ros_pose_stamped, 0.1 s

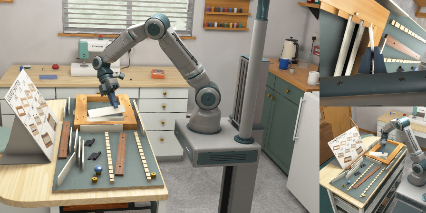R 468 -120 107, -25 55 -80, -39 69 60, 4. Base. Camera 624 1550 708, -21 -92 -33, -98 20 6
pose: {position: {x: 0.4682, y: -0.1203, z: 0.1072}, orientation: {x: 0.232, y: -0.919, z: -0.315, w: 0.058}}
gripper: {position: 0.0038}
base: {forward: 0.0000, left: 0.0000, turn_left: 0.000}

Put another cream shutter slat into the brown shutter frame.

pose: {position: {x: 0.4663, y: -0.1800, z: 0.1055}, orientation: {x: 0.091, y: -0.929, z: -0.357, w: 0.014}}
gripper: {position: 0.0000}
